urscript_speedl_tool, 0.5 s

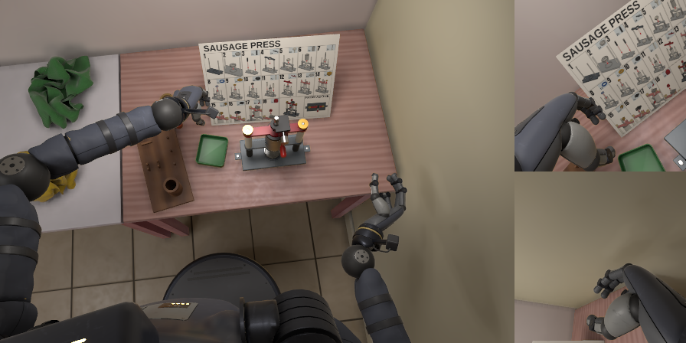R 313 869 221, -7 6 100, 93 35 4, 35, tips 15 22 125, 24 72 125, 6 72 125, -10 40 66, -21 39 60. L -159 948 439, 15 99 -4, -7 -3 -100, 45, tips 15 -17 124, 24 -77 126, 7 -77 125, -10 -40 66, -21 -39 59. Base. Camera 1869, 0 96 27, 100 0 0

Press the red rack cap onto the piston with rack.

speedl(in_tool([0.000, 0.000, 0.000, 0.00, 0.00, 0.00]), a=5) # right
rq_move(163) # right
set_thumb([0.000, 0.000, 0.000]) # right
set_index([0.000, 0.000, 0.000]) # right
set_middle([0.000, 0.000, 0.000]) # right
set_ring([0.000, 0.000, 0.000]) # right
set_little([0.000, 0.000, 0.000]) # right
speedl(in_tool([-0.169, -0.034, 0.124, 0.06, -0.22, -0.27]), a=5) # left
rq_move(137) # left
set_thumb([0.000, 0.000, 0.000]) # left
set_index([0.000, 0.000, 0.000]) # left
set_middle([0.000, 0.000, 0.000]) # left
set_ring([0.000, 0.000, 0.000]) # left
set_little([0.000, 0.000, 0.000]) # left
set_base([0.000, 0.000, 0.000])
